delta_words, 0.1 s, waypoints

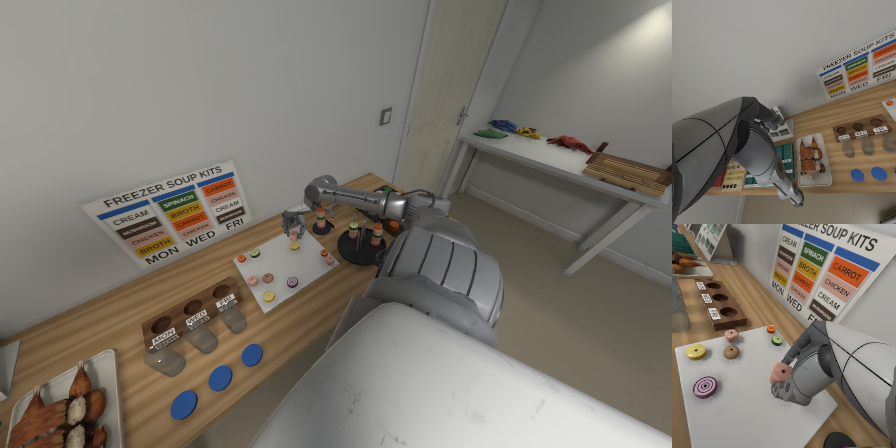R -162 625 605, -7 96 -28, -97 0 25, 15, tips 15 29 134, 16 72 135, 7 48 68, -12 47 60. L -420 129 28, 0 100 0, 86 0 -51, 104, tips 9 10 133, 25 -112 135, 6 -113 135, -11 -113 131. Base. Head -59 43. Camera 765, 0 68 73, 100 0 0

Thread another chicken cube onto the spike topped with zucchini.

R right 65 up 21 away 29 cw 6 close 15t501511497i502490498m500500500r500499500 L right 0 tipaway 0 B500500500 E503500
